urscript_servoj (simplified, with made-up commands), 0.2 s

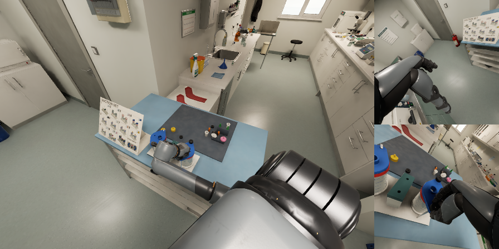R joints -1 13 -25 101 -25 -103 100, 456 -272 166, 1 0 -100, 18 -98 0, 18, tips 16 28 123, 25 64 125, 6 62 125, -14 43 56. L joints -24 71 65 127 90 -97 16, 371 482 600, 0 0 -100, -100 0 0, 96, tips 17 13 122, 29 -106 123, 6 -107 125, -18 -107 121. Torso joints 928. Base. Head -38 45. Camera 115 -49 825, 56 -44 -71, -62 -79 0
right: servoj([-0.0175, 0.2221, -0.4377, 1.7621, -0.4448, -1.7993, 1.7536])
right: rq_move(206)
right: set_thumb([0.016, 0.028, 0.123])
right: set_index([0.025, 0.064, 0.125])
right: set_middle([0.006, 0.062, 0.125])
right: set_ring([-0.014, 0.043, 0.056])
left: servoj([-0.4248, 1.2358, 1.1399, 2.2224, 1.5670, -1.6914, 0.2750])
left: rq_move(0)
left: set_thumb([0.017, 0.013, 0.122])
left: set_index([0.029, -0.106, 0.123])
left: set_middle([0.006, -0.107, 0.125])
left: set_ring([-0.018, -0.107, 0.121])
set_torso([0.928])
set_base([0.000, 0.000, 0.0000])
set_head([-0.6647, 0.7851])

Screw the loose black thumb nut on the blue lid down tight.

right: servoj([-0.0054, 0.2061, -0.4342, 1.7458, -0.4527, -1.8224, 1.7737])
right: rq_move(245)
right: set_thumb([0.019, 0.044, 0.119])
right: set_index([0.024, 0.053, 0.122])
right: set_middle([0.006, 0.056, 0.122])
right: set_ring([-0.013, 0.043, 0.056])
left: servoj([-0.4249, 1.2344, 1.1412, 2.2222, 1.5682, -1.6925, 0.2742])
set_base([0.000, 0.000, -0.0001])
set_head([-0.6634, 0.7852])
